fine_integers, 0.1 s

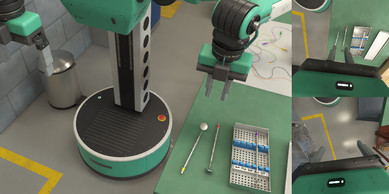R 599 116 284, 0 0 -100, 0 100 0, 110. L 417 515 187, -1 0 -100, -4 100 0, 28. Camera 952 557 674, -65 -28 -70, -40 92 0
59892,11585,28407,-1,-31397,45,11000,41681,51548,18742,584,-31321,35,2771

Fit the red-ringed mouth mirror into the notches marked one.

59872,11480,28446,-1,-31409,20,11000,41256,52677,13927,857,-31384,-3,2770
